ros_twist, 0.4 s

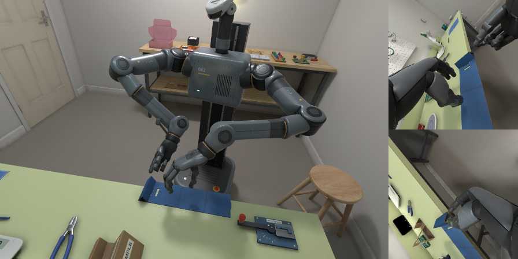R 563 -101 24, 99 17 -3, 3 -36 -93, 3, tips 17 32 124, 25 61 125, 6 43 75, -13 40 67. L 622 41 68, 34 3 -94, -49 86 -15, 56, tips 17 -12 124, 27 -82 125, 6 -87 125, -16 -87 121. Base. Camera 1011 193 606, -77 -24 -59, -34 94 6

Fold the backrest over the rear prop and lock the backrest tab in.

right_twist: {linear: {x: 0.002, y: -0.018, z: 0.060}, angular: {x: 1.37, y: 0.49, z: -0.35}}
right_gripper: {position: 0.003}
right_thumb: {thumb_x: 0.000, thumb_y: 0.000, thumb_z: 0.000}
right_index: {index_x: 0.000, index_y: 0.000, index_z: 0.000}
right_middle: {middle_x: 0.000, middle_y: 0.000, middle_z: 0.000}
right_ring: {ring_x: 0.000, ring_y: 0.000, ring_z: 0.000}
left_twist: {linear: {x: -0.134, y: 0.062, z: 0.049}, angular: {x: -0.76, y: -0.37, z: 0.72}}
left_gripper: {position: 0.027}
left_thumb: {thumb_x: 0.000, thumb_y: -0.025, thumb_z: 0.001}
left_index: {index_x: -0.003, index_y: 0.022, index_z: 0.000}
left_middle: {middle_x: 0.000, middle_y: 0.036, middle_z: 0.000}
left_ring: {ring_x: 0.003, ring_y: 0.036, ring_z: 0.000}
cmd_vel: {linear: {x: 0.000, y: 0.000}, angular: {z: 0.000}}
